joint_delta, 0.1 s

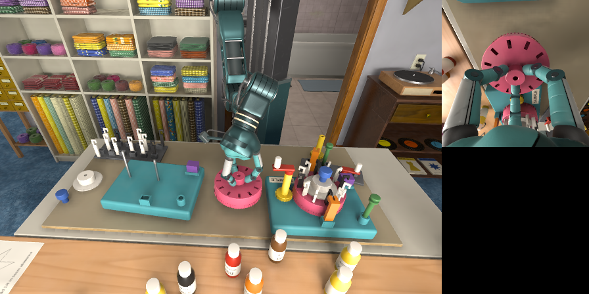R joints -70 31 95 -30 -97 -141, 295 437 105, 0 0 -100, -94 -34 0, 29, tips 0 -23 152, 20 12 152, -20 12 152. Torso joints 707. Base. Camera 570 830 559, -39 -70 -59, -87 49 0

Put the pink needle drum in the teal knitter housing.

R535538535504444450485t500515493i481491490m519490490 B500500500
